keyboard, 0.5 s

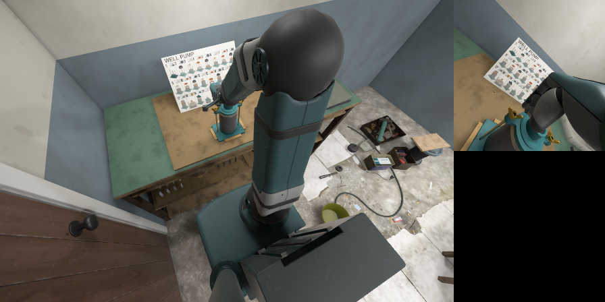R -50 555 582, -7 97 22, -28 -23 93, 0, tips 21 45 80, 17 48 125, 6 44 74. Base. Head -24 60. Camera 797, 0 86 50, 100 0 0

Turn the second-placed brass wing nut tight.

> d3 f2 w5 i4 j1
